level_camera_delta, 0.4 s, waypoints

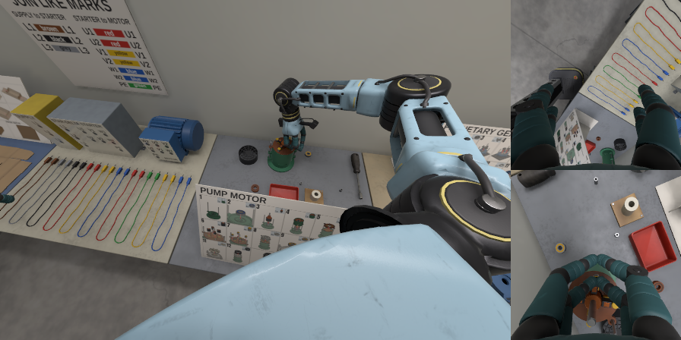R 164 535 456, 30 94 -17, -53 1 -85, 0, tips 18 -4 131, 19 8 131, -19 7 131, -19 -6 131. L -495 331 75, 0 100 0, -44 0 90, 112, tips 19 66 131, 19 -66 131, -19 -66 131, -19 66 131. Base. Head -26 57. Camera 684, 0 84 54, 100 0 0

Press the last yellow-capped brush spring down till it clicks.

R500511500500500500500t500503498i500494498m500495498r500506497 L500500500 B500500500 E501500
